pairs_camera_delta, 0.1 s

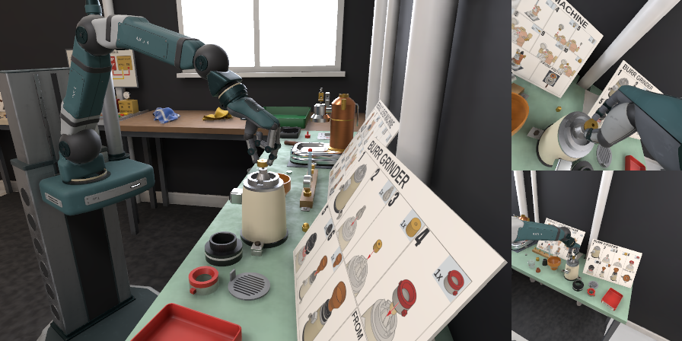R 16 -27 777, 2 94 33, 88 14 -46, 9, tips 15 30 124, 15 64 126, 7 45 63. Base. Camera 1225, -2 -94 -33

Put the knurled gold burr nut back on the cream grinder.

position x=+0 y=+4 z=+1 rotation rx=+3.0 ry=+5.2 rz=+0.0 grip=-9 thumb thumb_x=+1 thumb_y=+10 thumb_z=-2 index index_x=+1 index_y=-10 index_z=-3 middle middle_x=+0 middle_y=+0 middle_z=+0 | base forward=+0 left=+0 turn_left=+0.0
